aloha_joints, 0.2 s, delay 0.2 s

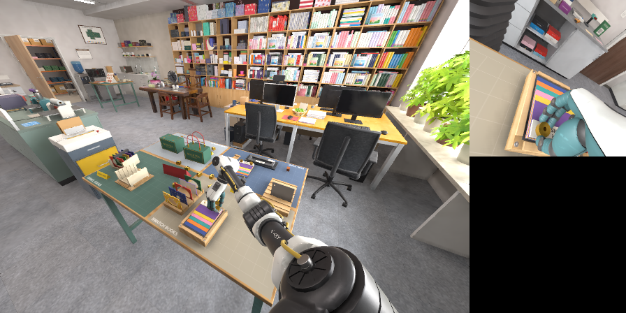R joints 38 30 61 62 -108 -94, 483 -385 78, 0 0 -100, 0 100 0, 19, tips 15 30 125, 24 63 125, 6 63 126, -10 40 66, -22 39 59. Torso joints 428. Base. Head -46 32. Camera 56 -69 712, 59 -60 -54, -72 -70 0
[0.670, 0.531, 1.066, 1.076, -1.886, -1.644, 0.19, 0.015, 0.030, 0.125, 0.024, 0.063, 0.125, 0.006, 0.063, 0.126, -0.010, 0.040, 0.066, -0.022, 0.039, 0.059, 0.428, 0.000, 0.000, 0.000, -0.798, 0.564]

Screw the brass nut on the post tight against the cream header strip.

[0.634, 0.548, 1.116, 1.108, -1.849, -1.568, 0.02, 0.015, 0.036, 0.123, 0.023, 0.061, 0.125, 0.006, 0.058, 0.124, -0.010, 0.040, 0.063, -0.021, 0.039, 0.058, 0.428, 0.000, 0.000, 0.000, -0.796, 0.564]
